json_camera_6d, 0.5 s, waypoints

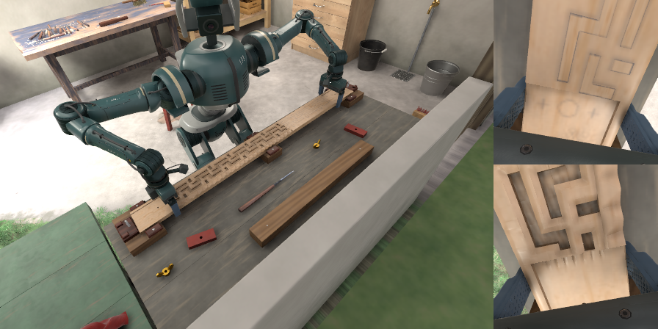R -266 134 915, 5 68 73, 65 53 -54, 93. L 395 -306 1275, 5 68 73, -65 -53 54, 93. Base. Camera 1576, -6 -69 -73
{"right": {"position": [-0.266, 0.134, 0.915], "rotation": [0.755, -0.509, 0.413, 0.653, 0.532, -0.539], "gripper": 0.093}, "left": {"position": [0.395, -0.306, 1.275], "rotation": [-0.759, 0.500, -0.416, -0.649, -0.534, 0.542], "gripper": 0.093}, "base": [0.000, 0.000, 0.000]}

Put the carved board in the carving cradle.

{"right": {"position": [-0.266, 0.137, 0.917], "rotation": [0.754, -0.510, 0.414, 0.654, 0.530, -0.540], "gripper": 0.083}, "left": {"position": [0.396, -0.304, 1.278], "rotation": [-0.762, 0.498, -0.415, -0.646, -0.535, 0.544], "gripper": 0.083}, "base": [0.000, 0.000, 0.000]}
